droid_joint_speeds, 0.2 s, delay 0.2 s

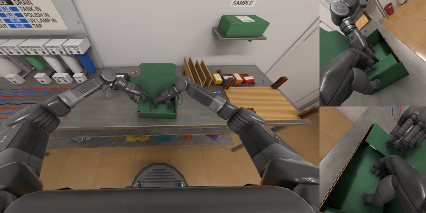R joints 57 24 -63 80 80 -64 -42, 492 -21 17, 2 1 -100, 10 100 1, 59, tips 16 8 124, 21 81 125, 4 81 125, -12 83 122, -27 86 109. L joints 65 39 -69 80 111 -64 -66, 492 108 72, 0 -18 -98, 4 98 -18, 27, tips 15 -27 124, 21 -68 125, 4 -70 125, -12 -65 122, -28 -68 109. Torso joints 292. Base. Head -1 51. Camera 83 0 574, 60 -1 -80, -2 -100 0

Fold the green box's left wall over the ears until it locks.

[0.00, 0.00, 0.00, 0.00, 0.00, 0.00, 0.00, 0.41, 0.000, 0.000, 0.000, 0.000, 0.000, 0.000, 0.000, 0.000, 0.000, 0.000, 0.000, 0.000, 0.000, 0.000, 0.000, 0.02, -0.02, -0.03, -0.01, -0.05, -0.01, 0.03, 0.72, 0.002, -0.008, -0.002, 0.000, 0.000, 0.000, 0.000, 0.000, 0.000, 0.000, 0.000, 0.000, 0.000, 0.000, 0.000, 0.000, 0.000, 0.000, 0.00, 0.00, 0.00]
